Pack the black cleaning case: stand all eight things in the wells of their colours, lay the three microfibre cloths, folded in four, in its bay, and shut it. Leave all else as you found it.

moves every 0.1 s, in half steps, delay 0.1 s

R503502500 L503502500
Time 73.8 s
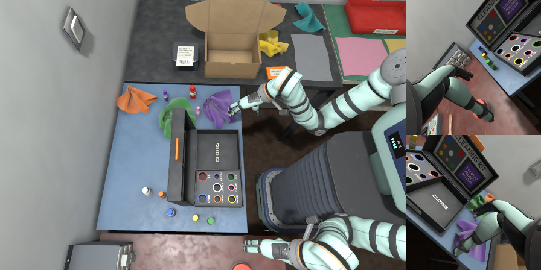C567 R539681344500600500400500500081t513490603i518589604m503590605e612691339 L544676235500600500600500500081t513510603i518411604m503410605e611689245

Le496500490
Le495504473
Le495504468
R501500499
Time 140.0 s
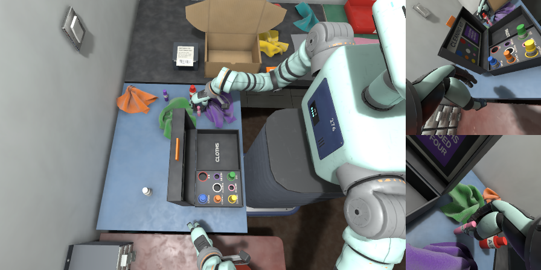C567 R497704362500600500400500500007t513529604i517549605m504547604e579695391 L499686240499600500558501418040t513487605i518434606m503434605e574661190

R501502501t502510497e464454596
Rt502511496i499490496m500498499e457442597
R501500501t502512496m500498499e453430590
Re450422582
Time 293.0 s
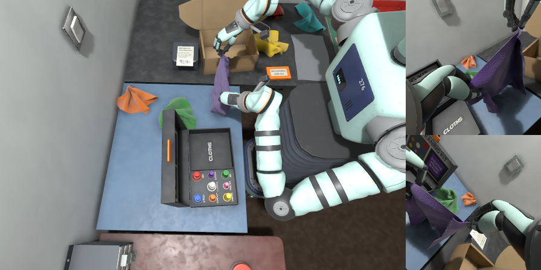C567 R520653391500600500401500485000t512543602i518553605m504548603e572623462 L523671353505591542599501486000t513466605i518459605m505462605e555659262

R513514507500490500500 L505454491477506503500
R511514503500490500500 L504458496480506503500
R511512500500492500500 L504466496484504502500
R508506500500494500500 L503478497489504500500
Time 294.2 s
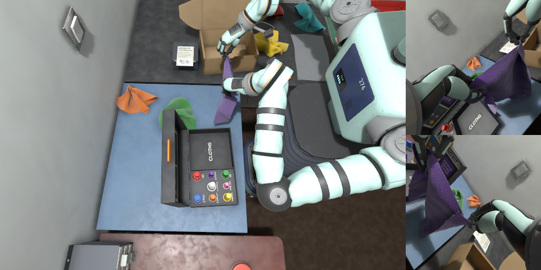C567 R523657392500600500404500473000t512543602i519552605m504548603e577626466 L524657351504598521598500480000t513466605i518459605m505462605e546641266

hold
hold
hold
hold
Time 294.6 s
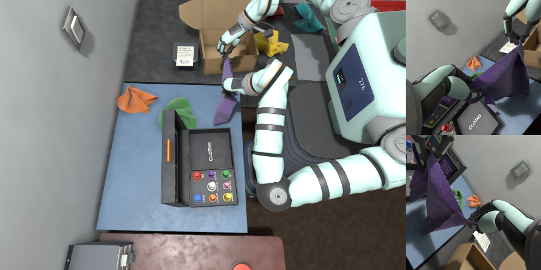C567 R523657392500600500404500473000t512543602i519552605m504548603e577626466 L524657351504598521598500480000t513466605i518459605m505462605e546641266

hold
hold
hold
hold
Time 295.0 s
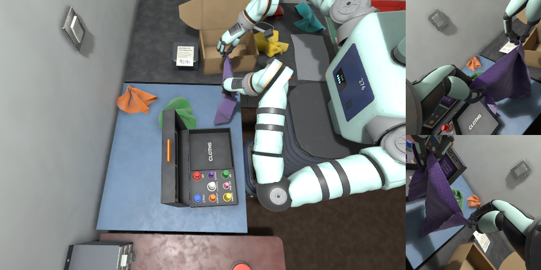C567 R523657392500600500404500473000t512543602i519552605m504548603e577626466 L524657351504598521598500480000t513466605i518459605m505462605e546641266

hold
hold
hold
hold
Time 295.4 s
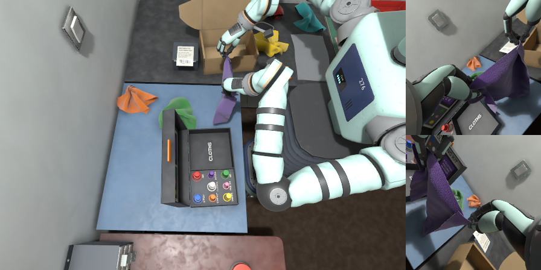C567 R523657392500600500404500473000t512543602i519552605m504548603e577626466 L524657351504598521598500480000t513466605i518459605m505462605e546641266

hold
hold
hold
hold
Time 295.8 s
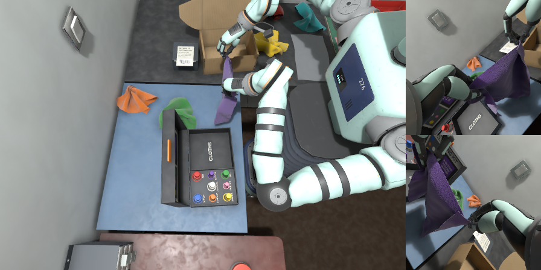C567 R523657392500600500404500473000t512543602i519552605m504548603e577626466 L524657351504598521598500480000t513466605i518459605m505462605e546641266

hold
hold
hold
hold
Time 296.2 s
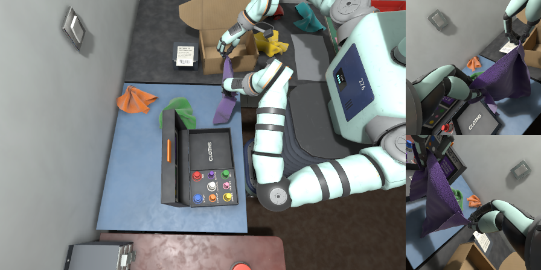C567 R523657392500600500404500473000t512543602i519552605m504548603e577626466 L524657351504598521598500480000t513466605i518459605m505462605e546641266

hold
hold
hold
hold
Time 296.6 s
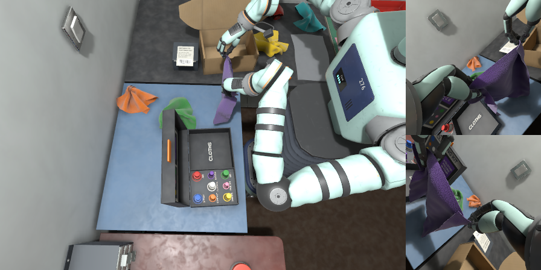C567 R523657392500600500404500473000t512543602i519552605m504548603e577626466 L524657351504598521598500480000t513466605i518459605m505462605e546641266

hold
hold
hold
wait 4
B498500500
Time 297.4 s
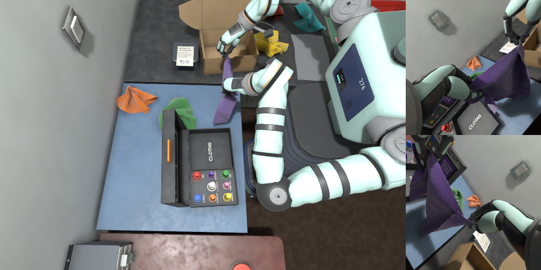C567 R523657392500600500404500473000t512543602i519552605m504548603e577626466 L524657351504598521598500480000t513466605i518459605m505462605e546641266

B489500500
B475500500
B462500500
B454500500
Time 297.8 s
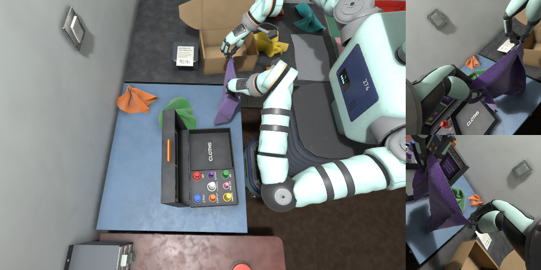C567 R529658392501600500404501473000t512543602i519552605m504548604e582626466 L530658351505598521598500480000t513466605i518459605m505462605e551641266

B453500500
B461500500
B475500500
hold
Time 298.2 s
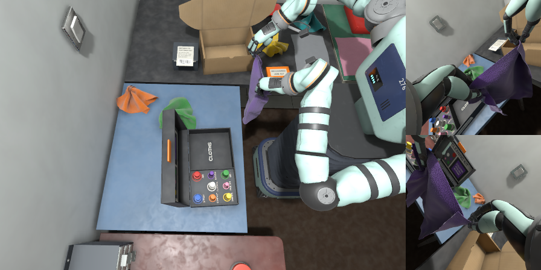C567 R552656393499600500404499473000t512543602i519552605m504548604e601627466 L552656351503598520598501479000t513466605i518459605m505462605e570641266

hold
R489506500501500499500
hold
hold
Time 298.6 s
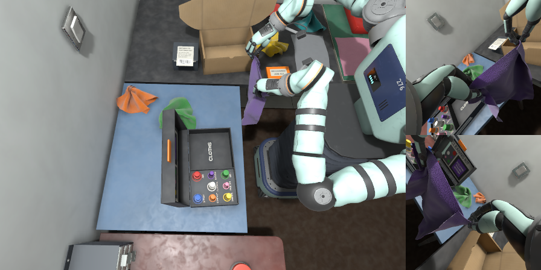C567 R549658393501600500404501473000t512543602i519552605m504548604e604627466 L549658351505598521598500480000t513466605i518459605m505462605e573641266

hold
R504502498
hold
hold
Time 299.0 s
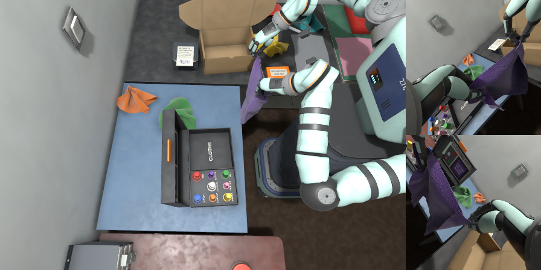C567 R551657393500600500404500473000t512543602i519552605m504548604e604626466 L551657351504598521598500480000t513466605i518459605m505462605e573641266

hold
hold
hold
hold
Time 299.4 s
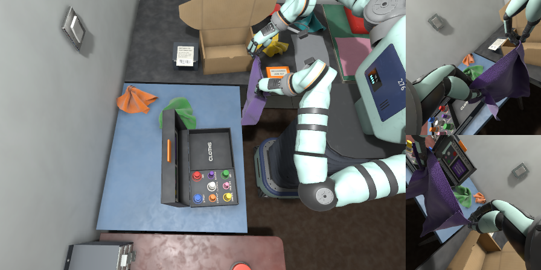C567 R550657393500600500404500473000t512543602i519552605m504548604e604626466 L551657351504598521598500480000t513466605i518459605m505462605e573641266

hold
hold
hold
hold
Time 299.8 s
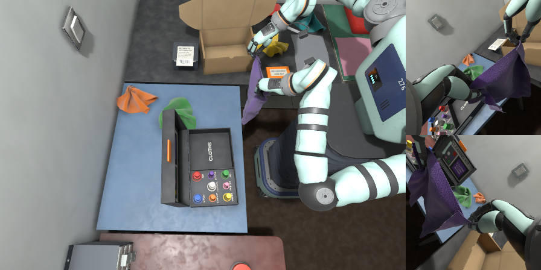C567 R550657393500600500404500473000t512543602i519552605m504548604e604626466 L551657351504598521598500480000t513466605i518459605m505462605e573641266

R504506498 L504506498
R504514498 L504514498499500501500
R503524497500502500500 L503524497497500500500
R503534497500504500500 L504534496496500502500
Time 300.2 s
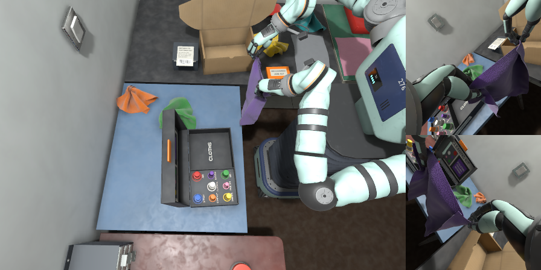C567 R551659393500600500404500474000t512543602i519552605m504548604e604627466 L551659351504598520598500480000t513466605i518459605m505462605e573642267

R506544497 L504544496496500502500
R507550496500502500500 L506548497494500500500
R506552497500504500500 L507552496493500502500
R506552497501504501500 L506552494493500502500
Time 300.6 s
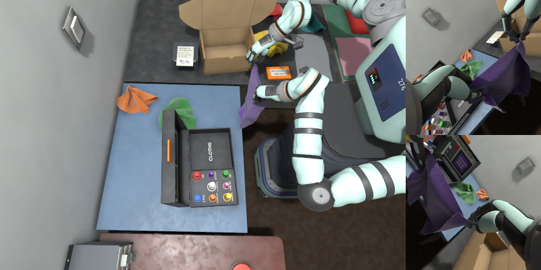C567 R551669392501600500403501476000t512543602i518552605m504548604e605633466 L552669351503599516598500480000t513466605i518459605m505462605e574647267

R506552497501504501500 L503550497493500502500
R500550497 L500550497493500502500
R494550497500502500500 L494550497493500502500
R490548499500504500500 L489548497494498503500
